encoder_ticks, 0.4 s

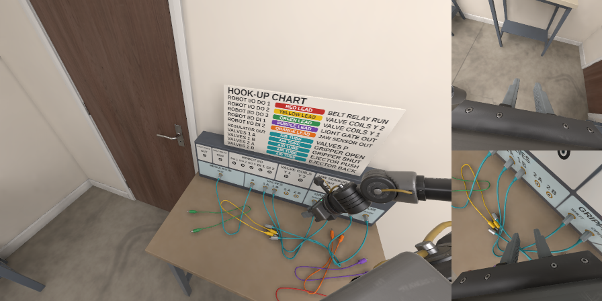R joints 16 85 -53 119 -33 -23 90, 379 -477 978, 40 11 -91, 27 -96 0, 30. L joints -56 15 71 129 -55 -36 82, 119 644 1042, 47 50 -73, 73 -68 0, 30. Torso joints 921. Base. Head -21 40. Camera 129 -31 1626, 71 -28 -64, -36 -93 0
2228,3015,1451,3398,1674,1781,3072,30,1416,2220,2853,3520,1424,1639,2980,30,921,0,0,2048,1806,2503

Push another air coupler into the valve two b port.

2416,2868,1433,3393,1402,1820,2940,30,1416,2221,2853,3520,1423,1639,2982,30,920,0,0,2048,1806,2503
